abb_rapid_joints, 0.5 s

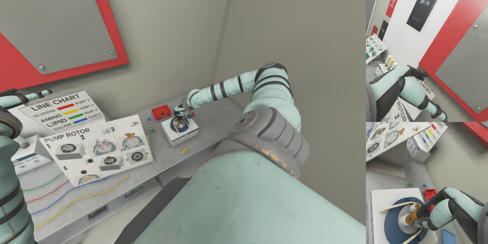R joints 30 85 -63 108 59 -30 43, 401 -379 156, -3 0 -100, 96 29 -2, 12, tips 10 22 104, 12 57 105, 5 38 53. L joints 43 14 -20 125 32 -103 147, 508 45 521, 62 -75 -22, -76 -65 8, 81, tips 13 10 103, 18 -89 104, 3 -89 105. Torso joints 449. Base. Head -45 52. Camera 47 -56 724, 44 -44 -79, -71 -71 0
T_ROB_R: MoveAbsJ [29.7,84.6,-62.9,108.3,59.2,-29.7,43.3], vmax, fine, tool0;
T_ROB_R: g_MoveTo 12.4;
T_ROB_R: Set_thumb [9.9,22.3,103.8];
T_ROB_R: Set_index [12.3,56.7,104.9];
T_ROB_R: Set_middle [5.4,37.9,52.9];
T_ROB_L: MoveAbsJ [42.9,13.9,-20.5,125.3,32.0,-103.3,147.0], vmax, fine, tool0;
T_ROB_L: g_MoveTo 80.6;
T_ROB_L: Set_thumb [12.7,10.3,103.3];
T_ROB_L: Set_index [17.8,-89.0,104.3];
T_ROB_L: Set_middle [3.4,-89.5,105.3];
Set_torso [448.7];
Set_base [0.0,0.0,0.0];
Set_head [-44.9,51.7];

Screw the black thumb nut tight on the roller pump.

T_ROB_R: MoveAbsJ [20.4,68.0,-44.9,114.8,51.6,-92.9,121.3], vmax, fine, tool0;
T_ROB_R: g_MoveTo 0.0;
T_ROB_R: Set_thumb [14.7,41.0,98.6];
T_ROB_R: Set_index [15.2,39.3,99.7];
T_ROB_R: Set_middle [5.4,37.5,53.6];
T_ROB_L: MoveAbsJ [43.0,13.9,-20.4,125.1,32.1,-103.3,146.9], vmax, fine, tool0;
Set_head [-44.8,51.6];
